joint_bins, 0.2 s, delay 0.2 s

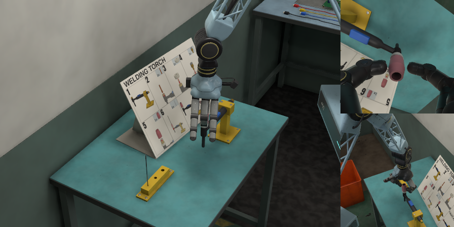R joints 32 28 19 129 -21 26 -81, 537 -135 178, 1 -1 -100, 9 100 -1, 35, tips 0 -30 158, 30 123 159, 0 28 160, -30 125 157. Torso joints 586. Camera 631 1297 1196, 1 -82 -57, -100 -1 0

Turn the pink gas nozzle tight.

145 133 148 128 108 133 67 59 128 128 128 128 128 128 128 128 128 128 128 128 128
